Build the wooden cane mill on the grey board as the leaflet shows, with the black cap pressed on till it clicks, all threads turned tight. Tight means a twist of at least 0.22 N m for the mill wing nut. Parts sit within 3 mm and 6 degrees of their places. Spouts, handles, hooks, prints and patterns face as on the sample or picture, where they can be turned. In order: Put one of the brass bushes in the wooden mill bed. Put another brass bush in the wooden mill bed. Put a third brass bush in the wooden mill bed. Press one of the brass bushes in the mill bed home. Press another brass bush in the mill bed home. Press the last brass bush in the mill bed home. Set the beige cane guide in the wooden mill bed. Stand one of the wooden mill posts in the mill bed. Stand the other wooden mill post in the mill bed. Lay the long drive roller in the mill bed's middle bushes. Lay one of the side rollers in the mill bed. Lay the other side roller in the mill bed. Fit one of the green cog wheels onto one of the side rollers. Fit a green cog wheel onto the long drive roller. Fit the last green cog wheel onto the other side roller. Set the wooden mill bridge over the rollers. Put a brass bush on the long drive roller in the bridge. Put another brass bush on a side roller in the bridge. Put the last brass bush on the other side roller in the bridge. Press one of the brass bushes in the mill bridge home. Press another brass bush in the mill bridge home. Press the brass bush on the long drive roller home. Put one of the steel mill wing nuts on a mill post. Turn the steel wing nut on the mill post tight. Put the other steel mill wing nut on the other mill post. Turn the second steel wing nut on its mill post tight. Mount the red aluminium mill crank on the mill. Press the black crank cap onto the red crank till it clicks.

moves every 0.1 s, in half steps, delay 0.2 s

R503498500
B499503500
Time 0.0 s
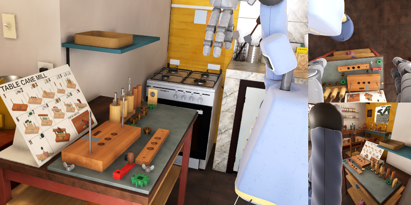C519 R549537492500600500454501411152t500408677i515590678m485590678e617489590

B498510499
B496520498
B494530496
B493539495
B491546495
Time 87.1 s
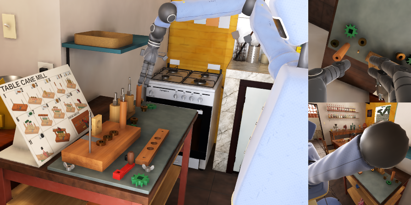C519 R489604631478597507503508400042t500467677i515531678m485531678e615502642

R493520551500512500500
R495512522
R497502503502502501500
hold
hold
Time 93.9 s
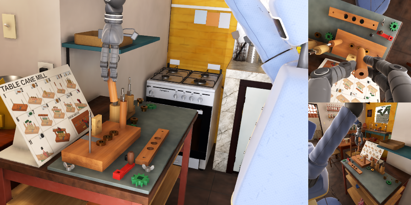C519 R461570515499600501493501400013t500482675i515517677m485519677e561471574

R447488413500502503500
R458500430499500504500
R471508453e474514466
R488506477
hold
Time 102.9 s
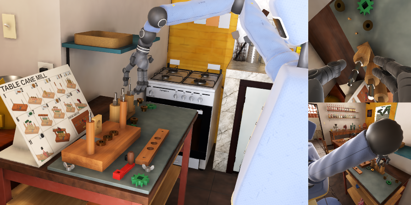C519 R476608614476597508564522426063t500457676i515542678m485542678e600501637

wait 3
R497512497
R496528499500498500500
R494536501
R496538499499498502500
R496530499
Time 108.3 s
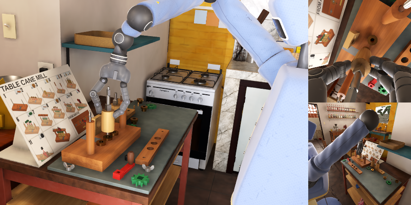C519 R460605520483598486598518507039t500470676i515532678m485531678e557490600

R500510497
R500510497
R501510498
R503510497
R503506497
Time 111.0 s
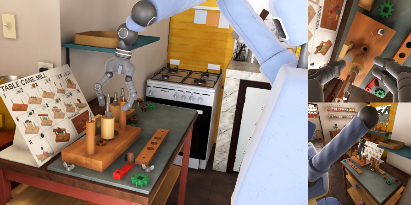C519 R466600531486599491599514502063t500457676i515542678m485542678e563486602

R516504601519504492500e518488497
R492524596518504494500e491498492
R468532590517510495500e470508486
R452530588517518495500e455516479
R454526573513520497500e452520479
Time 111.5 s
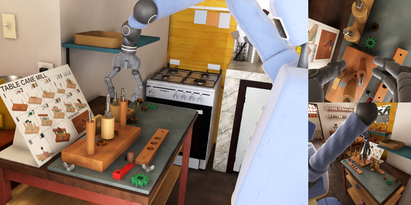C519 R470601559492600506600508497063t500457676i515542678m485542678e572481603

R467526550510518498500
R483520530507512501500
R493508512
hold
hold
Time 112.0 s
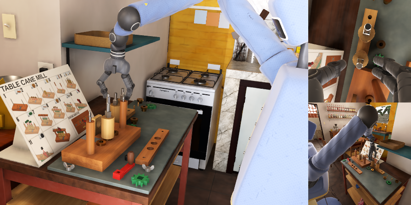C519 R461608575496599514598507483063t500457676i515542678m485542678e563485600

hold
hold
R500520500500502500500
R500542503
R500550503
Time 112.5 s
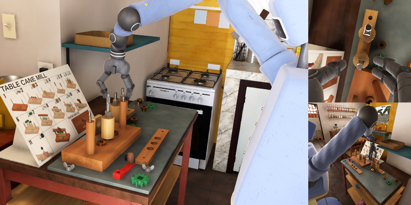C519 R461609575495599515598507483063t500457676i515542678m485542678e563485600

R499538502
R501520498
hold
hold
hold
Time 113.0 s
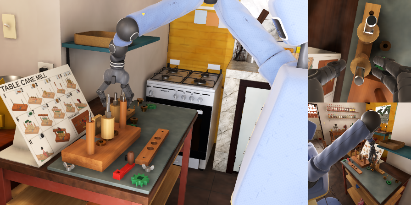C519 R461619576496599515598507482063t500457676i515542678m485542678e559491603

Rt500504500i500496500m500496500
Rt500511500i500488500m500488500
Rt500511500i500488500m500488500
Rt500511500i500488500m500488500
Rt500501500i500499500m500499500
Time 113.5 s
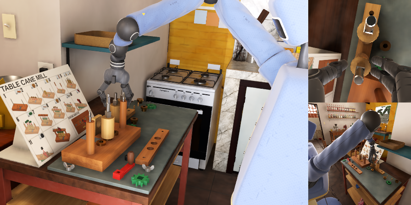C519 R461619576496599515598507482049t500463676i515535678m485535678e559491603

Rt500508498i500495498m500494498
Rt500518493i500488495m500486495
Rt500524491i500483494m500482494
R500494497t500522492
R500476497t500524492i500482495m500479494
R499458494501500498500e505480484
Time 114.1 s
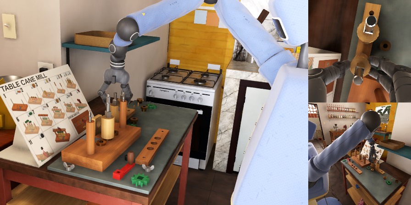C519 R461619576496599515598507482038t500469675i515529677m485531678e559491603

R491444482503496497500e496474466
R478438464502492494500e482476449
R464438443502486491500e462478426
R455438425502482488500e452478407
R465440410502484488500e454480404
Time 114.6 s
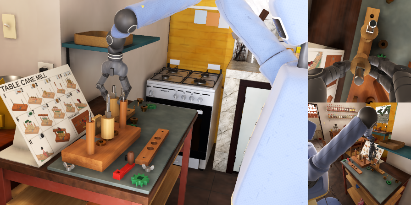C519 R458609572498599516599505486038t500470676i515529677m485531678e558485596

R482444401502486491500e468480412
R508458398503490497500e485480436
R530478399500492500500e499484463
R552506411496490505500e513492506
R560532432495490506500
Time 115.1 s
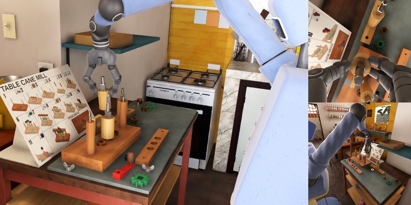C519 R452595548504598517600496499038t500470676i515529677m485531678e551478573

R550544461495492506500
R532544480495494506500
R516526490
hold
hold
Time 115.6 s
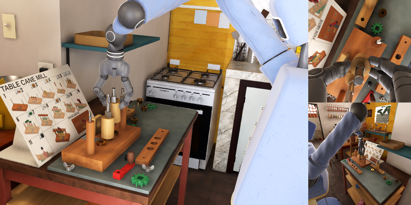C519 R464603533497599515600502508038t500470676i515529677m485531678e554479579

hold
hold
hold
R501498498
R501498498
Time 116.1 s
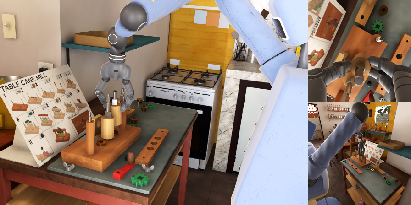C519 R465604533497599514600502508038t500470676i515529677m485531678e554479580

hold
hold
R500504490499496502500
R499510482499492504500
R500512487
R501512493
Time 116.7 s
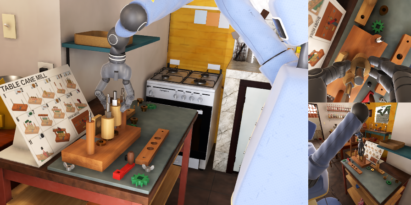C519 R465605532496599514600503509038t500470676i515529677m485531678e554480581

R501512496
R500510497
R501510498
R503510497
R503510497
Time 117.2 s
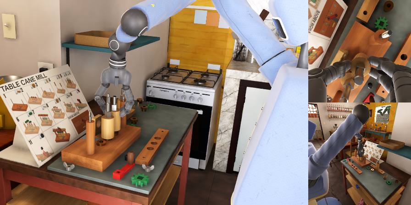C519 R465609531494599513599504511038t500470676i515529677m485531678e552482582

R503508497
hold
R500498497
hold
hold
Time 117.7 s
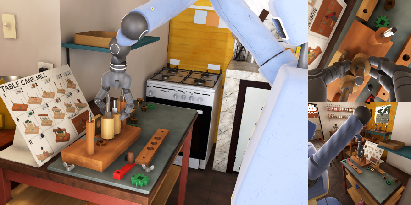C519 R465612531494599513599504511038t500470676i515529677m485531678e551483583

R501500498t500518494i500486496m500484495
Rt500506499i500495499m500494499
Rt500499500i500501500m500501500
Rt500498500i500502500m500502500
Rt500497500i500503500m500503500
R501500496t500496500i500504500m500504500
R501498496t500490500i500510500m500509500e498498496
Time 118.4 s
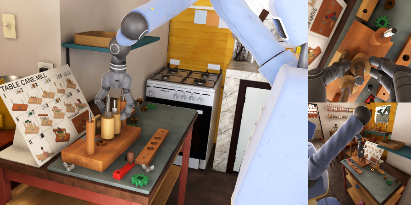C519 R465612531494599513599504511042t500468676i515531678m485533678e551484583

hold
Rt500494501m500505500
hold
R500496497
R501478496
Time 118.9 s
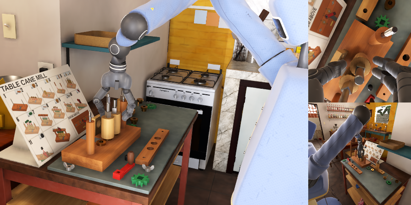C519 R465612531494599513599504511061t500458676i515541678m485542678e551483582

R504458498500502500500
R515446520499516504500
R526444547498532509500
R536452573497540513500e568488565
R538464590496544515500e576496574
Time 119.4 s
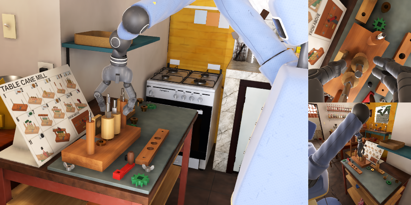C519 R466605533494599513600505506062t500457677i515541678m485542678e556480584

R532476600496544517500e576508584
R525486605495544519500e573518587
R519494610494544521500e573526587
R512500612492546522500e570534585
R508506612492546522500e567542582
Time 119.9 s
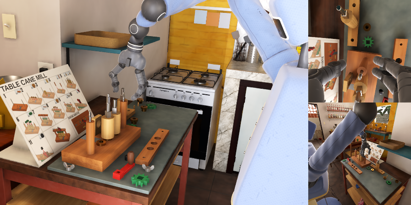C519 R474596558483598513592520466062t500457677i515541678m485542678e577480605

R503512605491544521500e558546575
R488528588488538511500e525548559
R474540567487532500500e491548539
R469546542489520494500e471542523
R475542521494510495500e472532513
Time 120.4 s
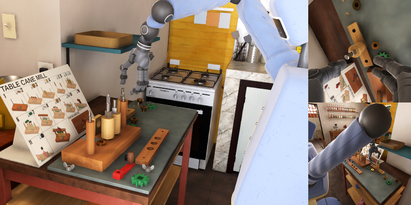C519 R475600588472595513565528430062t500457677i515542678m485542678e592491626

R488522506
R498504499500502500500
hold
hold
hold
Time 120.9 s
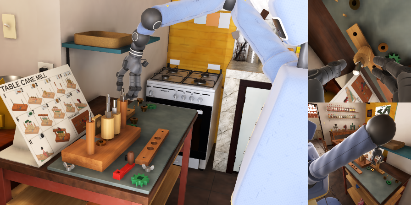C519 R470609595477597509558522422062t500457677i515542678m485542678e587497629

hold
R499496494
hold
R499496494
hold
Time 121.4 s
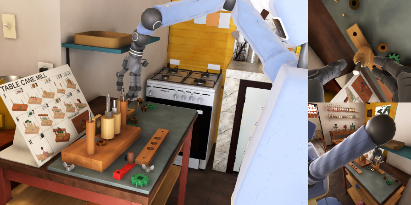C519 R469609594477597509558522422062t500457677i515541678m485542678e587497629

hold
hold
R500520497512500502500
R497542497520500501500
R493546499516500500500
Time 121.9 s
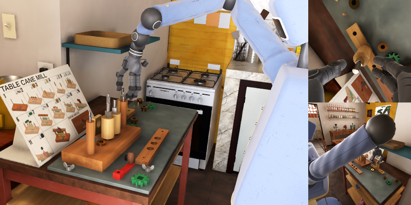C519 R469609594476597511558523422062t500457677i515541678m485542678e586497628

R495538503
R500520503
R503504500500500500500
R501496496
hold
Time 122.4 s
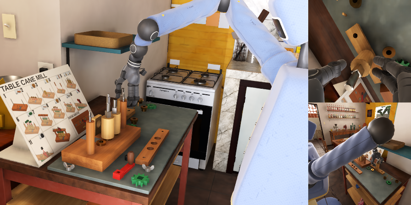C519 R468619595476595519558529424062t500457677i515542678m485542678e579499626

hold
hold
R501496498
R503496500
Re498498499
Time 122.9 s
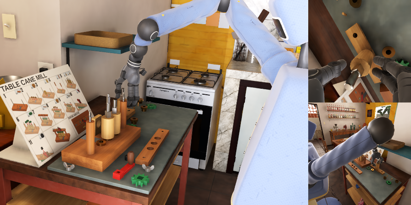C519 R468619595476595519558529424062t500457677i515542678m485542678e579499626

hold
hold
hold
Rt500509500i500492501m500492500
Rt500512500i500489501m500488500
Rt500513500i500488500m500488500
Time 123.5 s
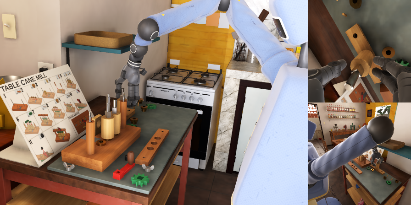C519 R468619595477595519558529424062t500457677i515542678m485542678e579498626

Rt500501500i500500499m500500499
Rt500505497i500498498m500496498
Rt500516494i500490497m500488496
Rt500525491i500482495m500481495
Rt500523492m500481495
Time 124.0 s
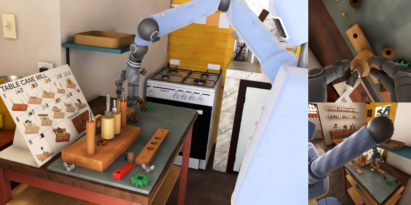C519 R468619595477595519558529424045t500466677i515533677m485535678e579498626

R500486497t500524492i500481495m500479495
R500468497
R496454486502500501500m500478494
R488452464502500504500
R475460441503500505500e475480467
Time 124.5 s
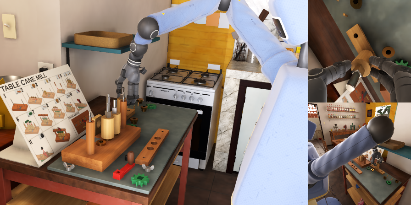C519 R468617595477595519558529424040t500470676i515531677m485534678e580497626

R462474423503502505500e456484456
R448478412499502504500e442490451
R441476411496500502500e436494448
R438468414494500498500e436496446
R437464413493500497500e435498440
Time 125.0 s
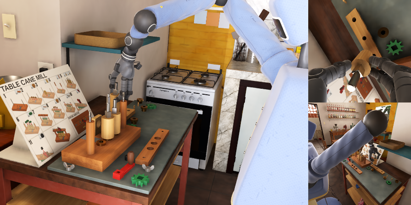C519 R460608579473594520556532424040t500470676i515531677m485533678e571492615

R438462409491500495500e438498437
R446462405493502497500e442498435
R458466399494502498500e446498436
R467470394494500498500e451500437
R477476392496496499500e458500443
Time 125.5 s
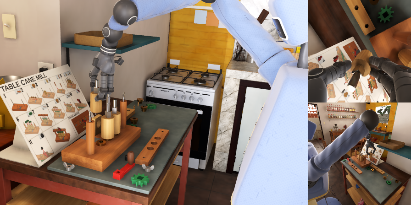C519 R443600555477596514557525421040t500470676i515531677m485533678e555490597

R488482388496492499500e463500447
R508490388496488499500e474498456
R533502393498480499500e485496467
R555510406501476498500e495494483
R570518426503474497500e502492494
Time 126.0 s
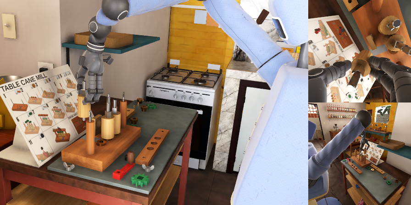C519 R438595525479597509561520423040t500470676i515531677m485533678e545488581

R568526447503476497500e503498503
R552532467503482497500e499506507
R532526482500490497500
R513510493500496497500
hold
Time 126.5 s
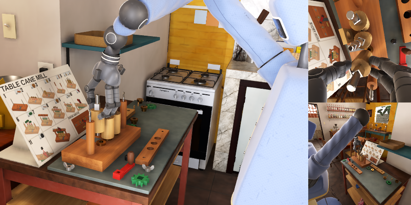C519 R454601508479597507576521439040t500470676i515531677m485533678e545486578

hold
hold
R503506503502500504500
R507514508507500508500
R505516507
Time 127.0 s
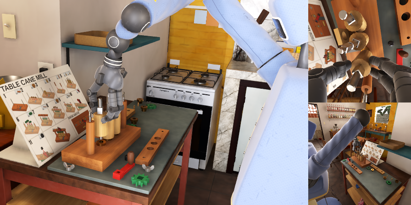C519 R456603507480598507578520440040t500470676i515531677m485533678e545487579

R503512500
R500510497
R500510497
R501512496
R501512496
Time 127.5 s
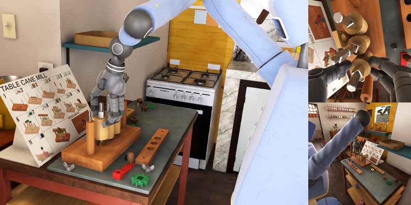C519 R457608509477597509577524441040t500470676i515531677m485533678e544488579

R503510497
R503508497
hold
hold
hold
